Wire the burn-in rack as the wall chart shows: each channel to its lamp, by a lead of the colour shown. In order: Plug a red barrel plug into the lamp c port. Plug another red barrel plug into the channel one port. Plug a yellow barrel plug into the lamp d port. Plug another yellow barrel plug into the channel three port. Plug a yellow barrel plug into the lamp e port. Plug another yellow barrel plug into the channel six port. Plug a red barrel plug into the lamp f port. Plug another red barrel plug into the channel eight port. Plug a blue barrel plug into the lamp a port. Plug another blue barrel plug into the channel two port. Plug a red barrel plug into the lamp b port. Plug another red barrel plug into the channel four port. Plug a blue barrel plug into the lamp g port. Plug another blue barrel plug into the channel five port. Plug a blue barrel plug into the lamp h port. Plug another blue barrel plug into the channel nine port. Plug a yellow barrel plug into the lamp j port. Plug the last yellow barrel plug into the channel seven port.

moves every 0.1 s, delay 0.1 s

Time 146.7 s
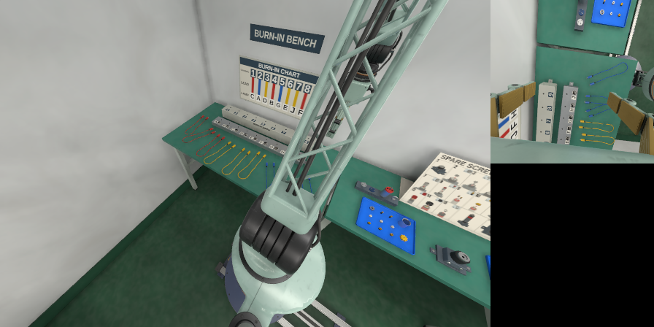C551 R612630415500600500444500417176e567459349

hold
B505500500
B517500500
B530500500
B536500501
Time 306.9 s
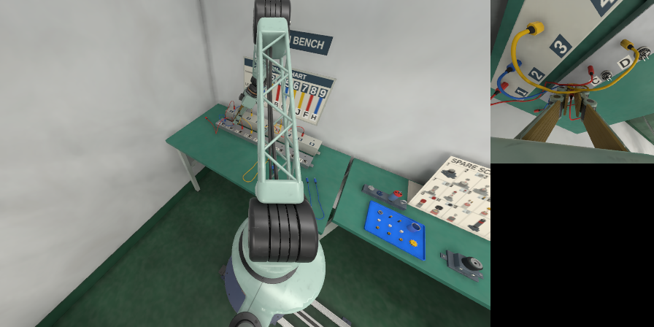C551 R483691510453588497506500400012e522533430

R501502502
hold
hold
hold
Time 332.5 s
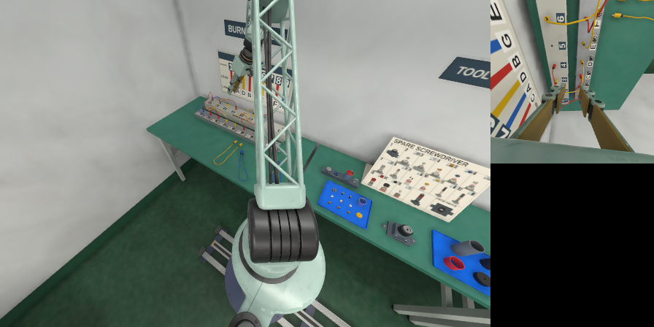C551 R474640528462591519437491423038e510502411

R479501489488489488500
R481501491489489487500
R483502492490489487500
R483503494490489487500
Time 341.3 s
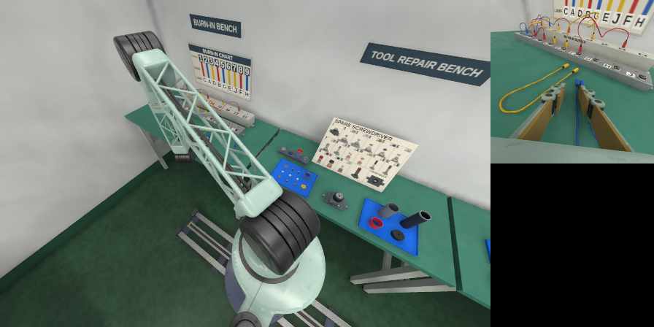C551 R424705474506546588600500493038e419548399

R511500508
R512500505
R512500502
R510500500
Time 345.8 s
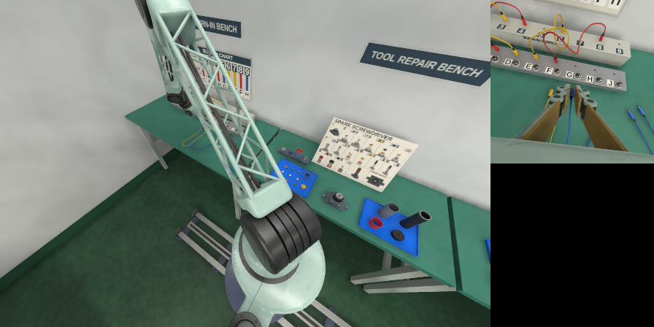C551 R432676501528586543584500445012e446513399

R507493514490511507500
R508494515490511509500
R509495515490511510500
R510496516490512510500
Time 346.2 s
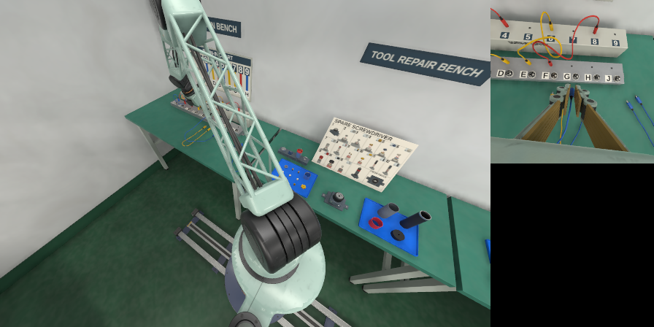C551 R435674507525593528574500433012e454516406

R511497516490513511500
R511498515490512511500
R512499515491512512500
R513500515492513512500
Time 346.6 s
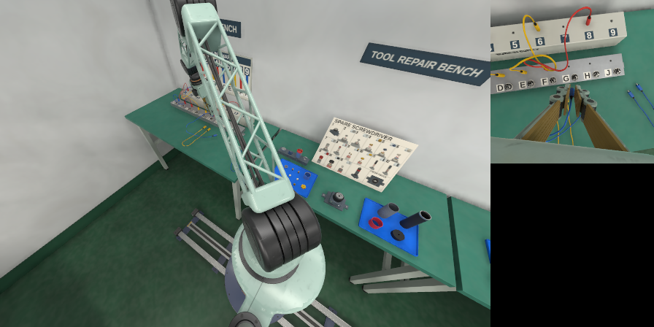C551 R440672515512599508558500419012e465523414

R513501514493513513500
R513503514493512513500
R514504513493512513500
R514506511494513514500
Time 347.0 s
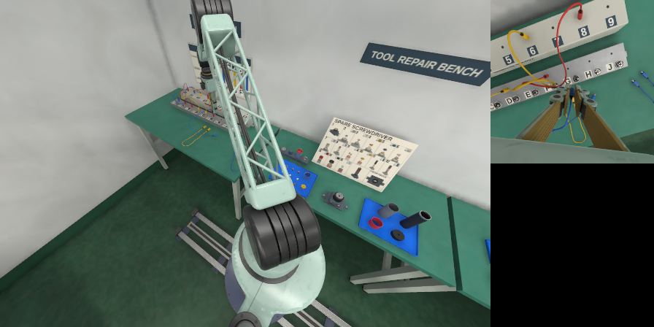C551 R444672520497600499545500410012e476531423

R513506510495513514500
R513506510495513514500
R514510509495513514500
R514511509496513515500
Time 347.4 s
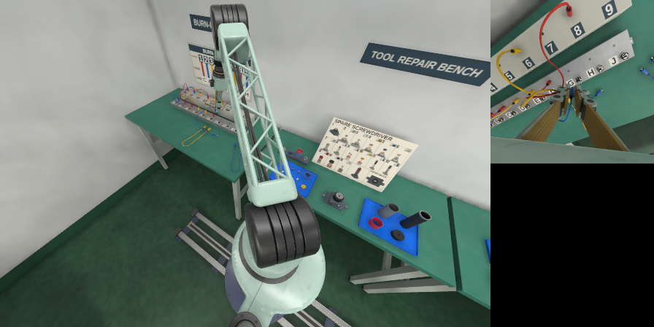C551 R449675525477597494526500404012e489537428

R514514509498513515500
R514518508498512514500
R513521507499510512500
R511523506499508509500
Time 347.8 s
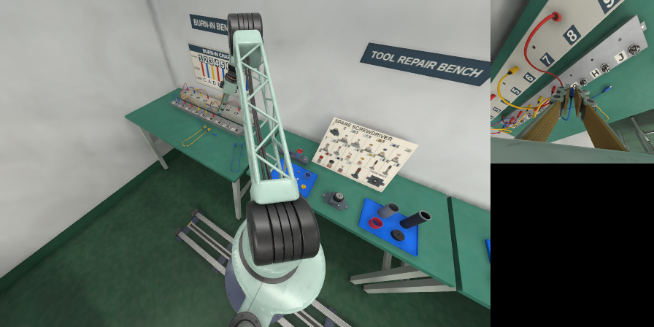C551 R454681529458591496510501401012e501543433

R506523503500505505500
R503519501500502502500
R502513500
R501508500
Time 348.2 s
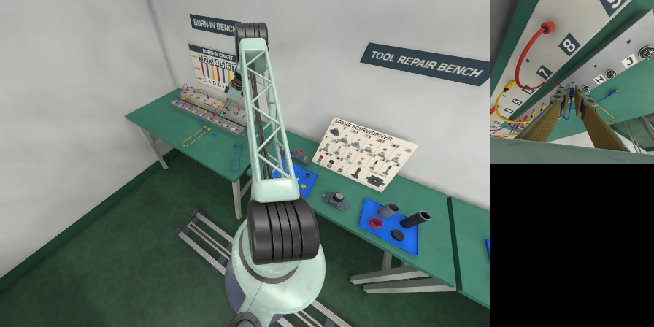C551 R456690531453588498506500400012e505549435

hold
hold
R501503500500500500500
R502506500499500501500
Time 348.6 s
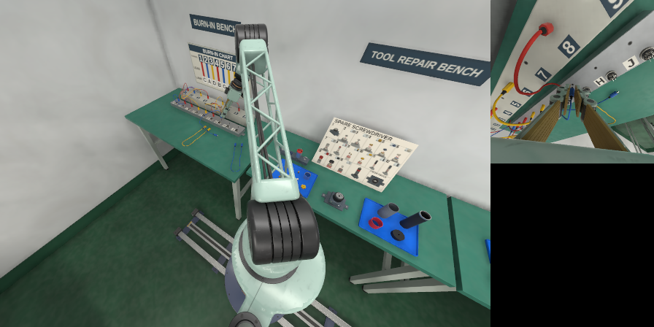C551 R456691531453588498506500400012e505549435

R501507500499500502500
R501505500
R500506500
R500508500
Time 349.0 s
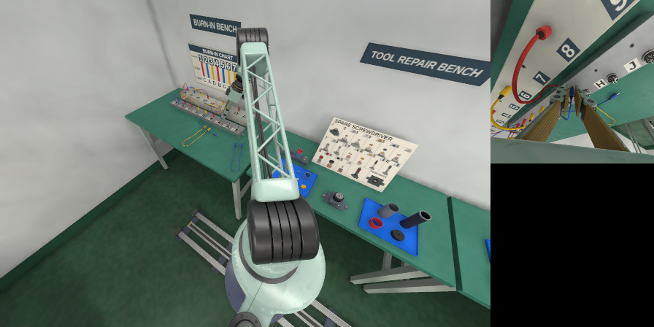C551 R457693531452588497506500400012e505552436

R499509500
R500511500
R500512500
hold
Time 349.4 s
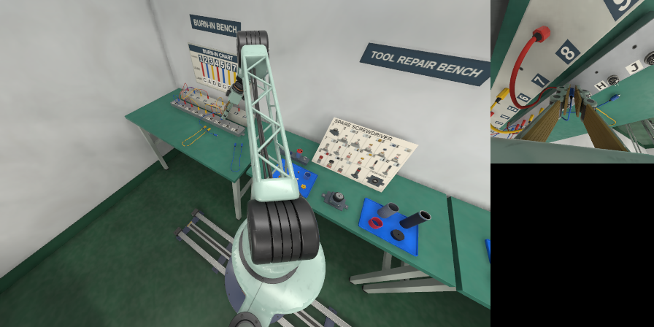C551 R457695531451587497506500400012e506555437

R500504499
R500500499
R500499499
hold
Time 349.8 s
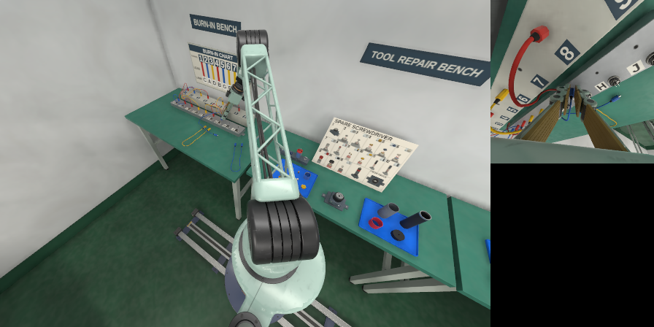C551 R456695531452588498505500400012e505553436

hold
R501499500500500500513
hold
hold
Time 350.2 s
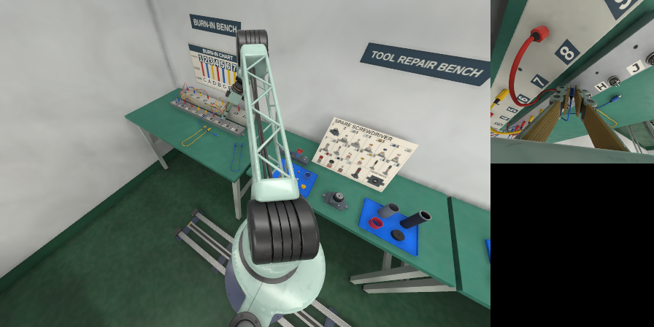C551 R457695531452588498505500400023e505553436

R500500500
R500494499
R502484498
R504469497500500499500
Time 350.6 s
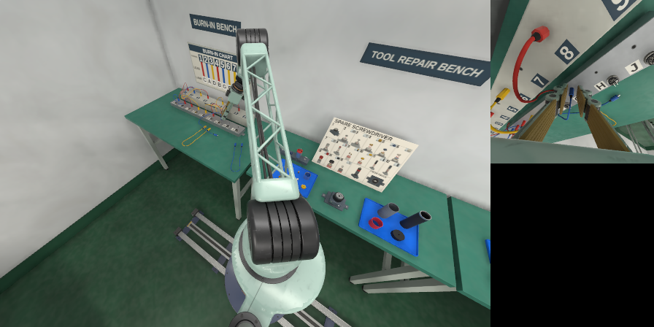C551 R457692530452588498505500400026e506550436

R506457495499500498500
R505451492499501494500
R504453488500503488500
R501462485499505483500
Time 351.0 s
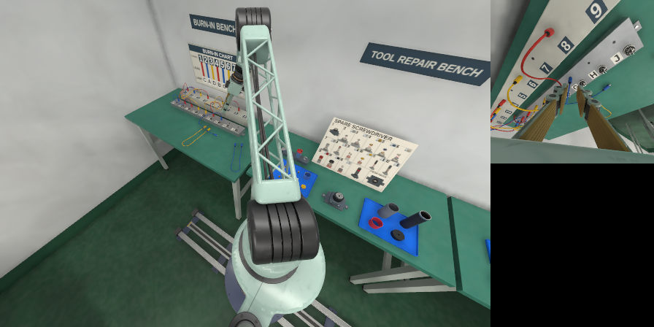C551 R459671526462592500501501400026e504532428

R500472482499505481500
R500481481498505480500
R500487479498505480500
R500491479498505480500
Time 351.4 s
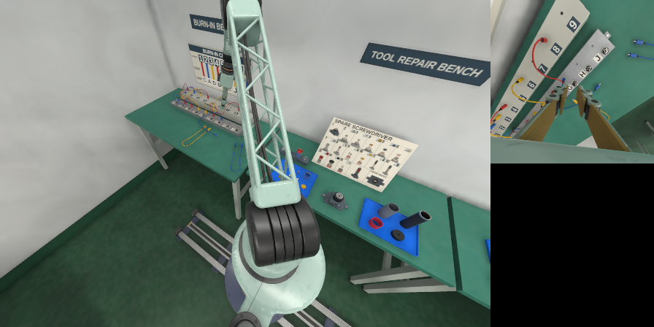C551 R459663519484599501494500400026e492517419

R499496478497505480500
R499498479497505480500
R499502478497505479500
R500503478497505479500
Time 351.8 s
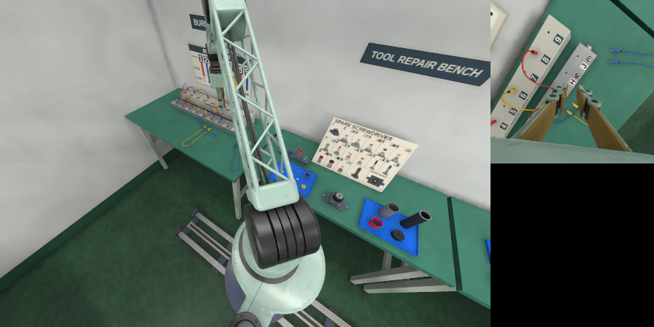C551 R459662508513599498485500401026e479515415

R499504479496505480500
R500505479496505480500
R501506479495506480500
R500507479495506480500
